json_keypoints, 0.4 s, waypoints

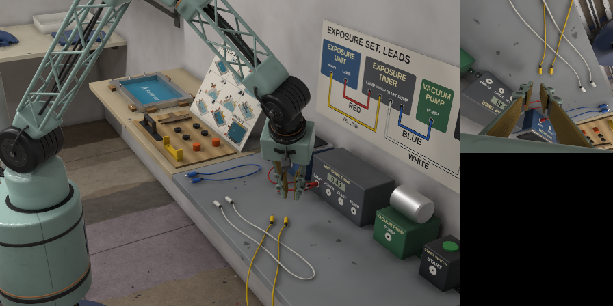R 611 -474 106, 29 27 -92, -70 71 -1, 22. Base. Camera -151 -1519 886, 43 78 -46, 88 -48 0
{"arm": {"points": [576.4, -506.4, 216.9, 625.3, -489.3, 106.6, 596.0, -459.5, 106.2]}, "base": [0.0, 0.0, 0.000]}

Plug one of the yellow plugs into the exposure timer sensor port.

{"arm": {"points": [560.5, -528.4, 196.2, 605.6, -502.5, 86.0, 572.1, -477.5, 86.1]}}
